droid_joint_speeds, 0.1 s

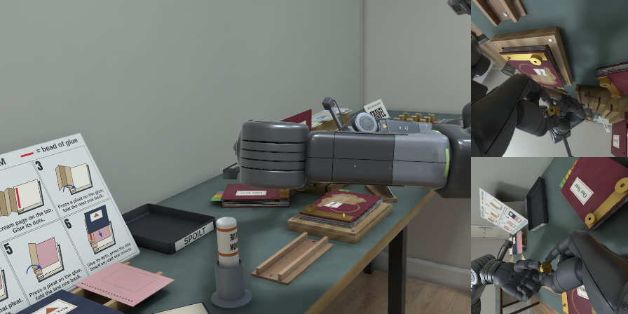R joints 63 46 -55 107 -76 39 -95, 499 -14 129, -25 97 5, 76 23 -60, 9, tips 15 29 124, 16 63 126, 7 44 69, -10 40 61, -21 40 55. L joints 110 43 -107 100 153 -47 151, 494 4 131, 25 -97 -5, 59 11 80, 9, tips 14 -31 124, 16 -64 125, 6 -45 62, -10 -43 56, -22 -42 51. Torso joints 178. Base. Camera -94 1082 495, 57 -78 -26, -82 -57 -6

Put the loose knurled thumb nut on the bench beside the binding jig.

[0.00, 0.00, 0.00, 0.00, 0.00, 0.00, 0.00, 1.00, 0.000, 0.000, 0.000, 0.000, 0.000, 0.000, 0.000, 0.000, 0.000, 0.000, 0.000, 0.000, 0.000, 0.000, 0.000, 0.00, 0.00, 0.00, 0.00, 0.00, 0.00, 0.00, 1.00, -0.010, 0.035, 0.010, -0.007, -0.039, 0.010, 0.000, 0.000, 0.000, 0.000, 0.000, 0.000, 0.000, 0.000, 0.000, 0.000, 0.000, 0.000, 0.00]
